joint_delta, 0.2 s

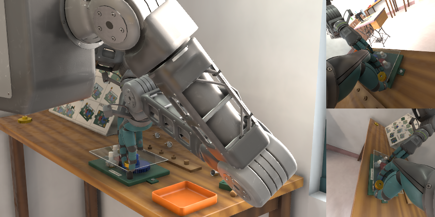R joints 22 34 -61 127 23 -71 23, 348 2 856, -1 -1 -100, 66 75 -1, 33, tips 15 23 124, 24 71 126, 6 71 125, -10 40 65. L joints 74 30 -95 73 116 -83 -108, 487 124 857, 0 1 -100, 83 56 1, 33, tips 15 -22 125, 23 -71 125, 6 -71 125, -10 -40 66. Torso joints 372. Base. Camera -546 -700 1278, 80 54 -24, 56 -83 -1

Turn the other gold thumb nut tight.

R605534465437784583181501t500500500i500500500m500500500r500500500 L489600504615501687740501t500500500i500500500m500500500r500500500 B500500500
